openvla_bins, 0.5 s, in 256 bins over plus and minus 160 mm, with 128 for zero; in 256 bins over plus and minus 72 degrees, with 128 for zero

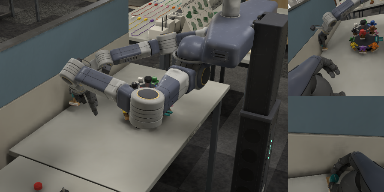R -315 -13 1943, -35 91 23, -53 -40 75, 17, tips 15 31 124, 24 62 125, 6 64 126, -10 42 57, -22 42 51. L -178 41 1533, 25 83 50, 21 46 -86, 41, tips 15 -18 125, 24 -74 125, 6 -75 125, -10 -40 66, -22 -39 60. Base. Camera 1005, 1 -88 -47

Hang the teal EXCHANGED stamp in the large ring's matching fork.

142 149 87 128 93 110 5 128 128 128 128 128 128 128 128 128 128 128 128 128 128 128 128 128 128 128 128 128 109 128 128 128 128 128 128 128 128 128 128 128 128 128 128 128 128 128 128
